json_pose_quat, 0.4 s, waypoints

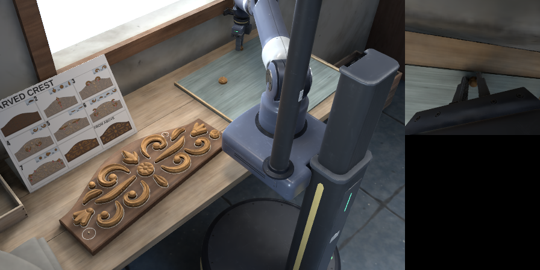R 604 -379 24, 0 1 -100, 42 -91 0, 21. Base. Camera -533 879 1136, 52 -48 -70, -67 -74 0
{"arm": {"position": [0.604, -0.379, 0.024], "rotation": [0.002, -0.976, -0.216, -0.003], "gripper": 0.021}, "base": [0.000, 0.000, 0.000]}

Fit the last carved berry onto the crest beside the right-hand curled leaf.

{"arm": {"position": [0.602, -0.377, 0.059], "rotation": [0.002, -0.977, -0.214, -0.003], "gripper": 0.000}}
